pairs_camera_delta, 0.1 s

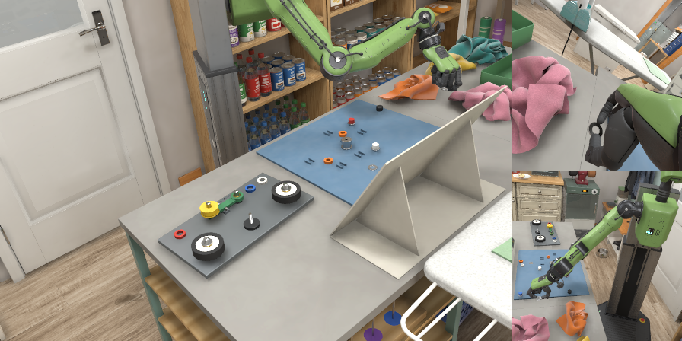R 581 -247 1505, 11 84 54, 45 44 -78, 10, tips 17 29 107, 18 63 108, 6 45 65, -10 43 57. Base. Camera 760, -12 -83 -54

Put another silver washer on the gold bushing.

position x=-1 y=-1 z=+0 rotation rx=+0.0 ry=+0.1 rz=-0.1 grip=-10 thumb thumb_x=+1 thumb_y=+3 thumb_z=-2 index index_x=+1 index_y=-5 index_z=-2 middle middle_x=+0 middle_y=+0 middle_z=+0 ring ring_x=+0 ring_y=-1 ring_z=+0 | base forward=+26 left=-1 turn_left=-2.6
